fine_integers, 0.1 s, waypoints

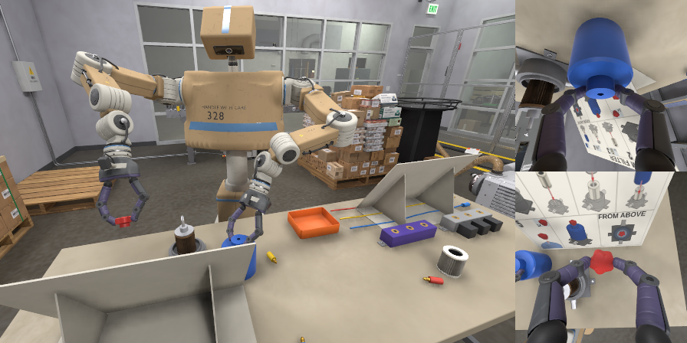R 565 -197 222, 48 21 -85, 24 -97 -10, 29, tips 0 -22 145, 0 24 145. L 485 70 106, 49 -34 -80, 57 82 0, 36, tips 0 26 145, 0 -27 146. Base. Camera 1030 152 540, -93 -5 -37, -5 100 0
56526,-19744,22203,-28644,-3055,-7719,2907,0,-2215,14465,0,2352,14546,48513,7025,10575,7503,24096,-2467,3572,0,2559,14547,0,-2673,14629,0,0,0

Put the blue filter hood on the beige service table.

56469,-19810,22162,-28667,-3091,-7730,1470,0,1351,12400,0,-2684,11145,48504,7012,10642,7505,24089,-2477,2146,0,1859,14347,0,-1473,14329,48,-51,-8
